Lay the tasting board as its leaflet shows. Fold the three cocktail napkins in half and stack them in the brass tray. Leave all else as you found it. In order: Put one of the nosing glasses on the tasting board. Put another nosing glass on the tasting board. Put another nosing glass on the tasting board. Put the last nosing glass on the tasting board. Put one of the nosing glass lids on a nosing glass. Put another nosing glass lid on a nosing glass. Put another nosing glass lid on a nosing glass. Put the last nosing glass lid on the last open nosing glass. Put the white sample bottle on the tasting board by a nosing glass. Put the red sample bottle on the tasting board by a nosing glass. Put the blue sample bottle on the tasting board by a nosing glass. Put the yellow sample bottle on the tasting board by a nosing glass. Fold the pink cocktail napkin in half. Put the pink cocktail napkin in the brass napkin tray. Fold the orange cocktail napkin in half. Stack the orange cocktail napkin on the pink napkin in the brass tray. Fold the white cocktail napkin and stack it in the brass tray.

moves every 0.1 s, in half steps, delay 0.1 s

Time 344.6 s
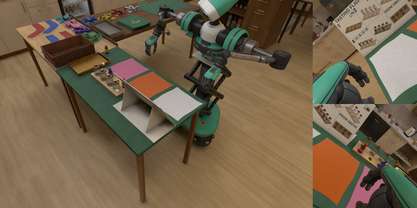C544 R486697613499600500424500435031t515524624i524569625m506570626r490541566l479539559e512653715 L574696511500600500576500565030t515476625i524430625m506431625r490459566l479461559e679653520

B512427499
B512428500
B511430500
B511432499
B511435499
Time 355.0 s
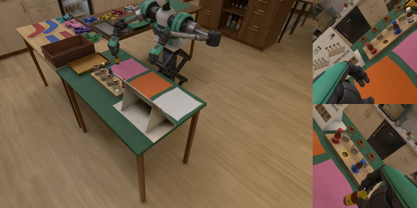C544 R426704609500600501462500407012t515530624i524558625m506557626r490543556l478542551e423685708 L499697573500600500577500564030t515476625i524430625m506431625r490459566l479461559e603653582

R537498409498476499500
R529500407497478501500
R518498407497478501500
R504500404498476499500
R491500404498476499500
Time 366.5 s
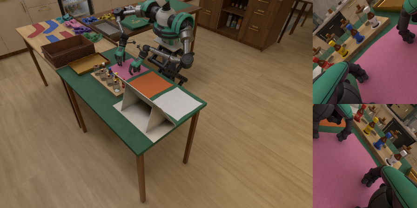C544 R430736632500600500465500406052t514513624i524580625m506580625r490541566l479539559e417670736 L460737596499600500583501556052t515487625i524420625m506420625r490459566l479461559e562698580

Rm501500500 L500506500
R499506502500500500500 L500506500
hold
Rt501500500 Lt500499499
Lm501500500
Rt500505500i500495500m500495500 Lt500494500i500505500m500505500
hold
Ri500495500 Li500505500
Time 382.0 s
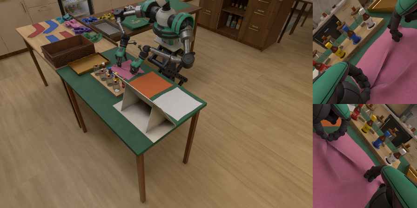C544 R431736631499600499460499409090t516489622i524594625m506595624r490540566l478539559e417672734 L461737596501600501587499550000t517456619i523445623m506438622r491459557l479459552e563697579

Rt499514503 Lt499505503i500500502m500499502
Rt499511501i500496500m500500501 Lt499506503r499498499
Rt499510500i500499500m500499501 Li501500501r500499500
Rt500510500 Lt500504502m500500501r500500501l500501501
Ri500501500m500497501 Lr500501503l501501502
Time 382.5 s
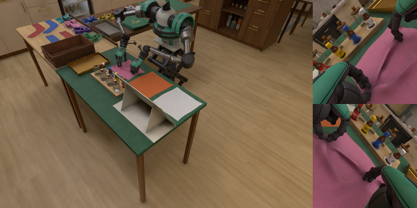C544 R431736631499600499460499409077t515500624i524590625m506595625r490540566l478539559e417671734 L461737596501600501587499550006t515462623i523445624m506437624r490457556l478458551e563697579

Rt500507501 Lt500502501i500499501r500501504l501501503
Rt500507501m500497501 Li500500501r500501504l501501503
Rm500496501 Ll500501503
Lr500500502
Rm500495501 Lr500500502l500500502
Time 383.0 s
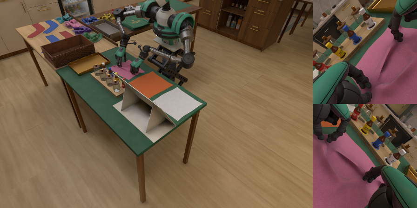C544 R431736631499600499460499409074t515503624i524590625m506594626r490540566l478539559e417671734 L461737596501600501587499550008t515464624i523445625m506437625r490459562l478460556e563697579

Lr500500502
Rm500494500 Lt500502500l501500502
Lr500500501
Rm500494500
Rm500493500 Lr500501501
hold
R501508503
R501502503m501493500
R501494503t501505500
R499482502
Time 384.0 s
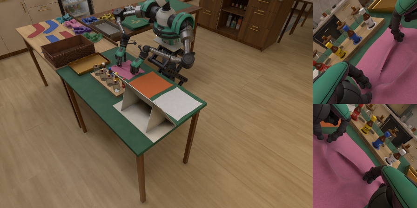C544 R431735631500600500460500409066t515507625i524590625m507587625r490540566l478539559e417671734 L461737596501600501587499550009t515465624i523445625m506437625r490460564l479460558e563697579

R500472500501500498500t500499500m500499500
R500472500t500495500m499504500
R500480500m499505500
hold
hold
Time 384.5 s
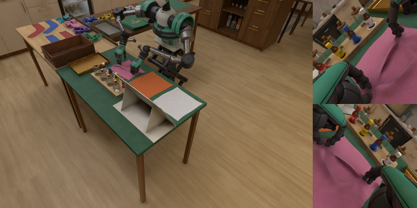C544 R431730631500600500460501409072t515503625i524590625m506590625r490540566l478539559e416669734 L461737596501600501587499550009t515465624i523445625m506437625r490460564l479460558e563697579

Rt500499500
hold
hold
L500504500
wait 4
L500506500
hold
hold
R498500499 Lt500502501i501497501m500499501
Lt499514503i502484503m500487502r500500501l500500501
Lt499532503i501466504m500472503
Lt500538501i501459502m500467501r500500501
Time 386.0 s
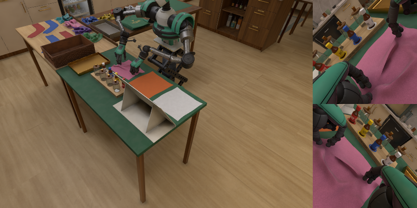C544 R431730631500600500460500409072t515503625i524590625m506590625r490540566l478539559e416669734 L461736596500600501587499549026t515474626i524438627m506427626r490460565l479460559e563697579

Lt501539496i499460498m500468498r500500501
Li499460493m500475495
L497508496t500508498i499468490m500490498
Li500475490m500496499
Lt500497501i500488494m500500501
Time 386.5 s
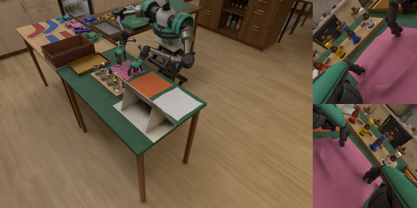C544 R431730631500600500460501409072t515503625i524590625m506590625r490540566l478539559e416669734 L461737596500600500587500549096t515510623i523386621m506395624r490460566l479460559e563698579

Lt500498501i501507503m500500501
Li501512505m500501501
L498504499i501510504m500502501
hold
Lm500502501
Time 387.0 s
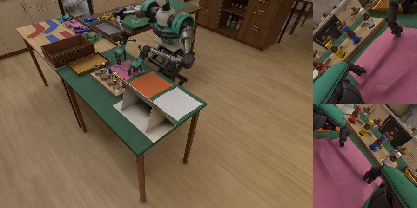C544 R431730631500600500460501409072t515503625i524590625m506590625r490540566l478539559e416669734 L460737596500600500587500550096t515509624i524398626m506396625r490460566l479460559e563698579

Lm500502501
Lm500503501
hold
Lm500503501
Lm500504501
L502506501
hold
Lt500499500m500504501
hold
Lm500505502
hold
L503504499m500506502
Lm500506501
L502506501
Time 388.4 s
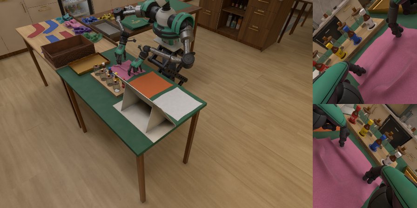C544 R431730631500600500460501409072t515503625i524590625m506590625r490540566l478539559e416669734 L460737596500600500587500549095t515508624i524398626m507397626r490460566l479460559e563697579

Lt500501500
L502506501m500506500
Lm500506500
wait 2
Lt500499500m500506501
hold
Lm499507501
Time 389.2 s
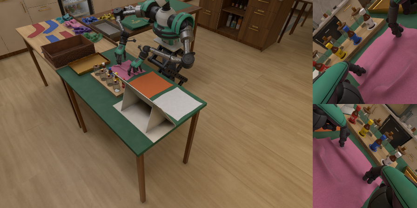C544 R431730631500600500460501409072t515503625i524590625m506590625r490540566l478539559e416669734 L460737596500600500587500549096t515508624i524398626m507397625r490460566l479460559e563698579

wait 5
Lm500508501
hold
hold
Rt500496500i500504500m500504500
R503498499497500501500t500490500i500510500m500510500 L504504502501500498500
R507498499495498502500t500489500i500508501m500511500 L504502502499500502500
R509496500492494503500i500506500 L504502502498500504500
R512496499492494503500i500503500 L504500502498500504500
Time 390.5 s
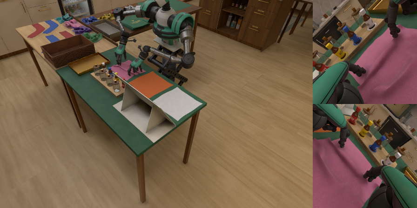C544 R432730631499600497461497408094t515492624i524600626m506601626r490540566l478539559e417670736 L461737596498600499587502549092t515508624i524398626m506404626r490460566l479460559e564698579

R512496499492492503500 L504498502497500505500t500501500m500497500
R512496499489492504500 L504498502497498507500m500494499
R512496499489492504500 L502498501496498509500m500494499
R512496499489492504500 L502496501494500508500
R512496497489492504500 L504496502495500506500
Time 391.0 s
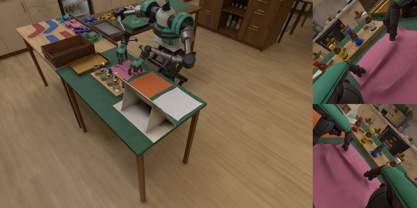C544 R435729630497599489468488406096t515491624i524602625m506602625r490540566l478539559e417671739 L461736596493600496586508550094t515508624i524398626m506399625r490460566l479460559e566698579

R512498499491492505500 L504496502497500507500t501502499m500499500
R510500498491494505500 L502496501496500509500
R507504499492494503500 L502496501496500509500
R509508500493494501500 L502496501497500507500t501500500
R506512501 L502496501497500507500
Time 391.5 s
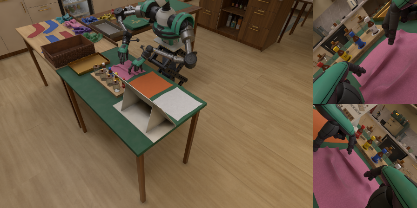C544 R437729629495598481473481406096t515491624i524602625m506602625r490540566l478539559e418672741 L461735596487599493586515549096t515510623i524398626m506398625r490460566l479460559e569698580

R504514500 L500496500497500507500t500499501
R501510498
R500506500 L500498500
hold
hold
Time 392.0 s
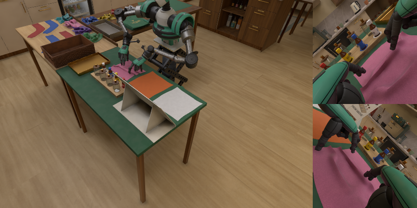C544 R438732629495598480474480406096t515491624i524602625m506602625r490540566l478539559e418673741 L461734596483598491585519549096t515509624i524398626m506398625r490460566l479460559e570698580

R500500500
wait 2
R500502500
L500502500
R501504498
R501504498 L500504500
R500504500
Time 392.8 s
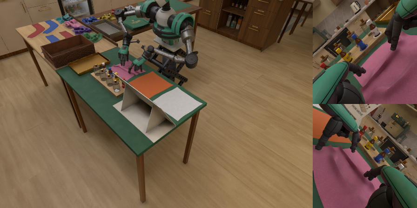C544 R438732629495598480474480406096t515491624i524602625m506602625r490540566l478539559e418674741 L461735596483598491585519549096t515509624i524398626m506398625r490460566l479460559e570698580

R500504500
R500504500 L502502501497500501500
R502504501 L504502502
R505504503 L505504503
R508504506 L508504506
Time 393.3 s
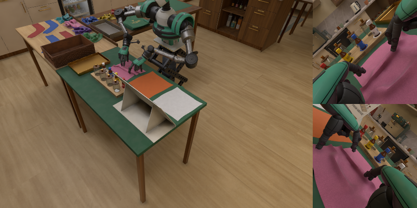C544 R438733629495598480474480406095t514492624i524602625m506602625r490540566l478539559e419674741 L461735596483598490585519549095t515508624i524398626m506398625r490460566l479460559e570698580

R509504509 L510504507
R511506510 L511504510
R513506511t503496499 L513504511t500503499
R514506511t505495499 L514506511t500504499
R514506513t506493499 L514506511t500506498
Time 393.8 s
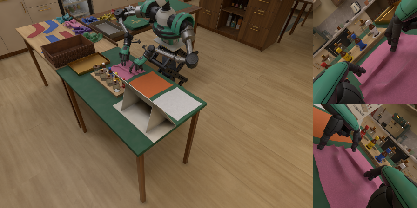C544 R440733631495598481475480405090t511497625i524602625m506602625r490540566l478539559e419675742 L463735598483598490585520549090t514503625i524398626m506398625r490460566l479460559e572698580

R514506513t507492498 L514506511t501509498
R515506514t508491498 L514506511t501511497
R516506512t508491498 L514506513t501512497
R514508511t508491498 L514506513t502511497
R514506511t508491497 L514506511t502510497
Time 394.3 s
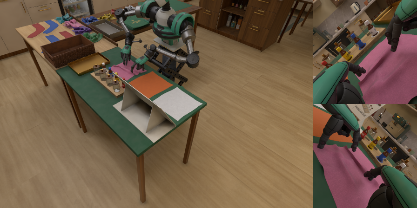C544 R443733633495598481475480405094t514493624i524602625m506602625r490540566l478539559e419675744 L466735601483598490585520549094t514507624i524398626m506398625r490460566l479460559e574698581

R515506514 L514506511t503509497
R515506514 L514506511t503509497
R514506511t505496499 L513506511
R513506511t506498499 L511506510t503507498
Rt506500500 L509504509t503505498
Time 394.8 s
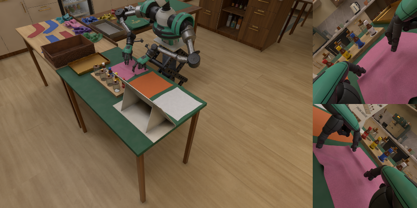C544 R446733636495598481475480405096t517490623i524602625m506602625r490540566l478539559e420675745 L469735603483598490585519549096t515510623i524398626m506398625r490460566l479460559e575698581

R506506505t507500500 L507504508t502504499
Rt507501500 Lt503502499
Rt507502500 Lt503500500
R505506503t506502500 Lt503500500
Rt504502500 Lt504498500
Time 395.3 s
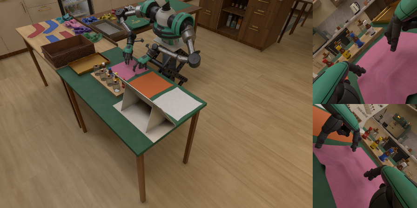C544 R446733636495598481475480405094t516494624i524602625m506602625r490540566l478539559e420675746 L470735604483598490585519549096t516510623i524398626m506398625r490460566l479460559e576698581

R504504502t500506502i500499500m500498500 Lt501492503i500500499m500503500
R502502501497502501500t500506502i500493500m500495500 L500502500t500491502i500506500m500505500
R501496498t500506501i500494500 L498498499i500507499m500505500
R495488496t500505500m500495500 L497490496t500494500m500505500
R492480494498502499500t500499500i500501500m500499500 L495482496t500497500i500501499m500504500
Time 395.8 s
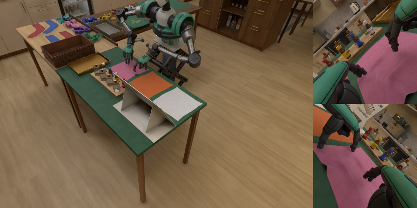C544 R447733637495598481474480405083t515499625i524596626m506598625r490540566l478539559e420675746 L470735604484598490585519549083t516502625i523406626m506403625r490460566l479460559e576697581

R484478492504506497500t500508501i500495501m500494500r500500499l501500499 L493478492501500498500t500496500i500501500m500504500
R477482487508510497500t500501500i500498500m500498500r500501500l501500500 L486480489504500495500t499499500i501500500m500501500
R470490483511514496500t500507500i500498500m500497500 L479486483506502492500
R467498482512516494500t501518499i499492500m500491499r500501498l500501498 L476496480508502488500
R464500483512516494500t500500499i500501500m500499500r500499500l500500501 L476500477507502486500t500501500
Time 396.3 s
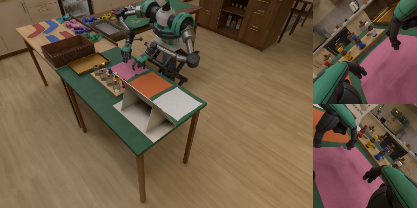C544 R441729634496599487467486407074t515504625i524593626m506593625r490541566l479539559e418674741 L467730601487599493586514549078t515500624i524406625m506406625r490460566l479460559e571697579

R466502484512516494500t500492499i500502499m500503500r500499501l500500501 L475504479507504486500i499500500
R469506485513516495500 L478508481508504488500
R476512486512514494500t500493500 L483514485507502490500
R485518490 L489520490
R492524498e500502491 L495522497
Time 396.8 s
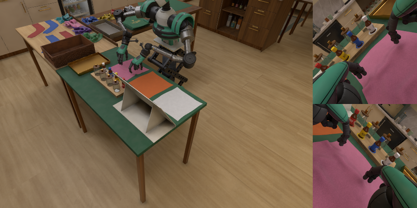C544 R434731630500600497454497411079t515500624i524594625m506594625r490540566l479539560e417674734 L462733596498600500588502547079t515500624i523406625m506406625r490460566l479460559e565697579

R497520501 L500518500
R500512500 L502510501
L501504498
R500502500 L500502500
hold
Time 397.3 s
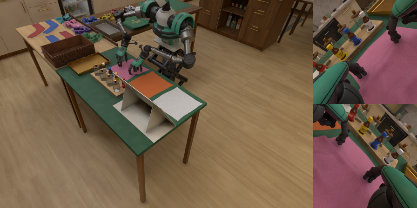C544 R433735630500600497454497411079t515500625i524594625m506594625r490540566l479539560e417674734 L461736596498600500588502547079t515500624i523406625m506406625r490460566l479460559e565698580

hold
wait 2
R500502500 L500502500
R500506500 L500504500
R500508500 L500508500
R500510500 L500508500
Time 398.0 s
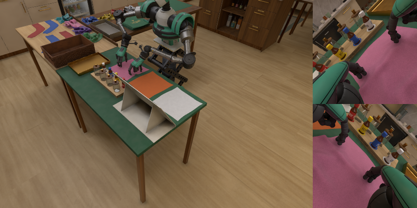C544 R433735630500600497454497411080t515499625i524594625m506594625r490540566l479539560e417675734 L461737596498600500588502547079t515500624i523406625m506406625r490460566l479460559e565698580

R502510501 L500508500
L500510500
R499510502t501501500
hold
Lt501499500
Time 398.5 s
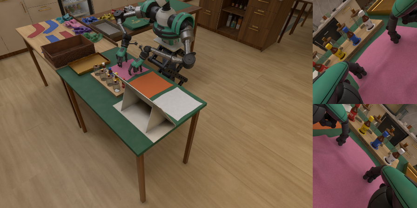C544 R433736630500600498454498411079t514499624i524594625m506594625r490540566l479539560e417675733 L461737596498600500588501547080t515501624i523406625m506406625r490460566l479460559e565699580

Rt502501500
L502508501
hold
Lt501499500
hold
R499508502
Rt503501501 Lt501499501m501501501
hold
hold
L500508500
hold
Rt503501500 Lt501498500
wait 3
R500508500500502500500 Lm500500499
R500508500503502499500 L500508500502500496500t500498500
R500508500503500499500
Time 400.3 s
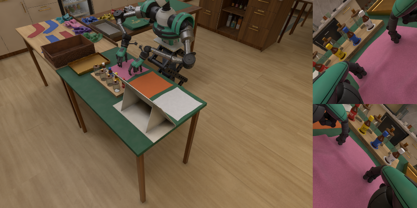C544 R433736630500600499454499411079t515500624i524594625m506594625r490540566l479539560e417675733 L461737596498600500588501547079t515500624i523406625m507406625r490460566l479460559e565699580

L500508500
R500510500
Lm500501501
Rm500500501 L500510500t501498500
hold
Lm499501501
Rt502502501
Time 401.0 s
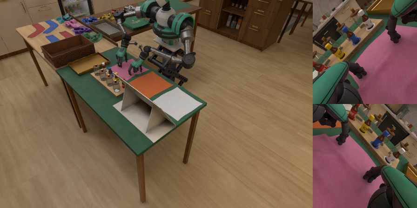C544 R433736630500600499454499411079t515499625i524594625m506594625r490540566l479539560e417675733 L461737596499600500588501547079t515501624i523406625m506406625r490460566l479460559e564699580

Lt501497501
Lm500501501
hold
L501510498m500501501
hold
hold
Rt501502500 Lm500501501
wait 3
Rt501503500i500495501m500497501 Lt501496500i500505500m500504500
Rt500508500i500490500m500491500 Lt500491500i500510500m500509500
Rt500512500i500487500m500488500 Lt500488500i500513500m500512500
Rt500513500i500489500m500488500 L500508500t500487500i500513500m500501500
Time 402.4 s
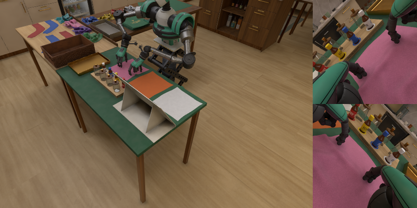C544 R433736630500600499454499411074t515500624i524587625m506593625r490540566l479539560e417675733 L461737596499600500588501547074t515499624i523413625m507407625r490460566l479460559e565699580

Rt500503500i500500501m500499500 Lt500495500i500501500m500503500
Rt500508500i500499500m500496500r500501498l500500499 L502510501t501491500i500501500m500506499r500499498l500500499
Rt501513500i500497499m500494499r500500497l501500497 Lt501488500i500502500m500509500r500500497l500500497
R499510502i500496499
Rt501513500m500493500r500500497 Lt501488500i500505500m500507500r500500497
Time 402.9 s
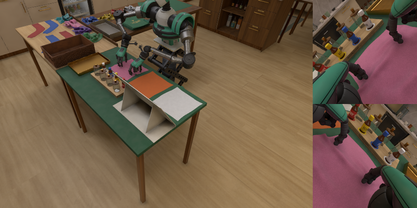C544 R433736630500600499454499411063t515505624i524579625m506588625r490540564l479539558e417675733 L461737596499600500588500547060t514492624i523420625m507412625r490460564l479460557e564699580

Rt501513500i500497500m500494500r500500497l501500497 Lt501489500i500505500m500507500r500500497l501499498
Rt501513500i500496500 Ll501499498
Rm500495500r500500497 L499508497t501489500i500504500m500506500r500500497l501499498
Rt501513500i500497500m500495500r500500497l500500498 Lt501489499l500500498
Rt501513499m500495500l500500498 Lt501489499i500503500m500506500r500499497l500500498
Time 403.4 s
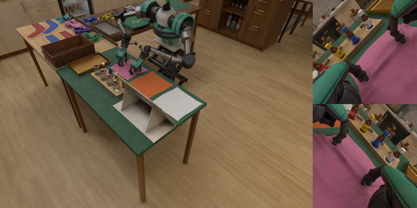C544 R433736630500600500454500411055t515509624i524574625m506583625r490540560l480539555e417675733 L462737597500600501588500547051t514487625i523426625m507418625r490460560l479459554e564699580

Ri500498500r500501497 Lt501489498i500504499m500506499l500500498
R498508499t501513499i500498500m500495500l500501498 L499510497t501491499i500505499m499507499r500499498l500499498
Rt501512499i500497500m500494500 Lt501492499m499507499
Rt501511499r499501499 Li500503500r499499499
R498510499t501510499i500497499m500494499r499501499l500501499 Lt501496500m500502500
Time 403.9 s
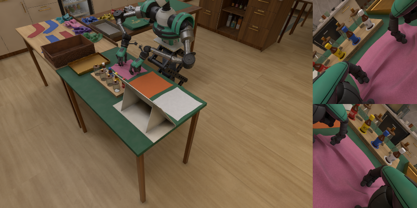C544 R433736630500600499454500411041t515518624i524570625m506579625r490541557l479540552e417675733 L461737596500600501588500547036t515479623i524431625m506425624r490459557l478458551e565699580

Ri500497499m500494499 Lt500497500l500500501
Rt500505500i500498500m500495500r500502499l500501500 Lt500498500m500500501r500500502l500501502
Rt500503500i500500501m500498500r500501501 Lt500499500i500501500r500500503l501501503
Rt500502500r500500502l500500502 Lr500500504l501501503
Rm500499500r500499503l501499503 Lr500501503l501501503
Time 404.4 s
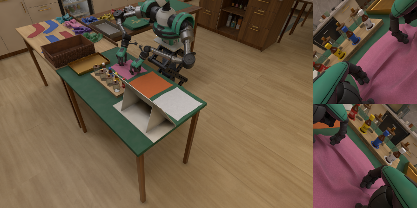C544 R433736630501600500454500411037t515519624i523568625m506575625r490542557l478541551e417675732 L461737596499600501588500547036t515480624i524431625m506426625r490459559l478459554e564699580

Rt500502500r500499504l501499503 Lt500500501r500501503
Rt501506500i500499500m500498500l501499503 Lt501495500i500502500m500501500
R497508501t501510499i500497500m500496500r500501500l500501500 Lt501491499i500504500m500503500r500499499l500500499
Rr500501498l500501498 L498508499t501490498m500504499r500500497l500500498
Rt501510498i500497499m500495499 Li499504499r500500497
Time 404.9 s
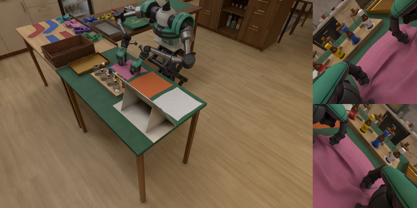C544 R433736630501600500454500411034t515521624i523566625m507574625r490542560l479541555e417675733 L461737596500600501588500547033t515479624i524433625m506427625r490459561l479460556e564699580

Rt500509499i500497499m499494499r500501497l500501498 L498506499t501492499i499504499m500503499r500499497l501499498
Rl500501498 Li499504500m500503500r500499497l501499498
R499506502r500501498 L503506499t500497500i500504500l500499498
Rt500507499i500498500m500497500 Lt500497499i500505499m500502500r500499498l500499498
Rt500507499i500497500m500497500 L503508499t500497500i500506499m500503500
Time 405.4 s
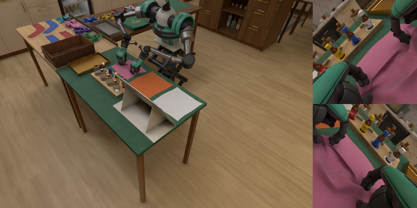C544 R433736630501600500454500411024t515527624i523563624m506569624r490543557l478542551e417675733 L461737596499600500588501547019t516468623i523435625m506432624r490458557l479459552e564699580

Lt500497500l500499499
Rt501508498m500496499 L502508501r500499499
Rt501508498i500498500 Lt500497500i499507499m500502500
Rm500496499 Lt500497499m500502500
Rr500500499 Lt500496499i499507499m500502500
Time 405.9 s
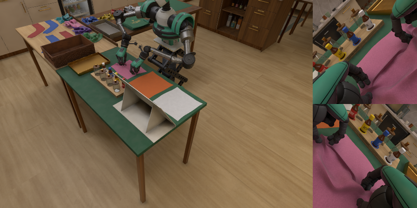C544 R433736630501600500454500411017t516530623i524559624m506566624r490543556l478542551e417675733 L461737596499600500588501547014t516465623i524437625m506436624r490457556l478458551e565699580

R500506500t500504499i499498500 Li499507498m500502499
Rt500503500m500499500 Lm500502500
R499508502i500498500m500499500 Li499507498
R499508502t500502500i500498500m500498500
Rt499495503i501502502m500501502r500497510l501497509 Lt500499500m500501500
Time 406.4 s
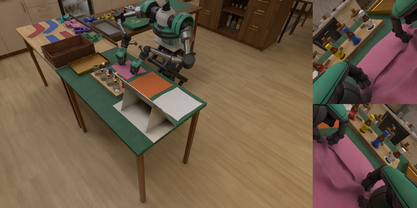C544 R433736630500600499454499411009t516536622i523557624m506563623r490543556l478542551e417675733 L461737596498600500588501547009t516462622i524439625m506438624r490457556l478458551e564699580

Rt499498502i500499501m500498502 Lt500498500i499507499
Rt499499502i500498501
Rt499501501i500497501m500496501l500500502 Lm500501500
Rt499502500i500496500m500496500 Lt500498500i499508498m500502500
Rt499503500i500495500m500495500
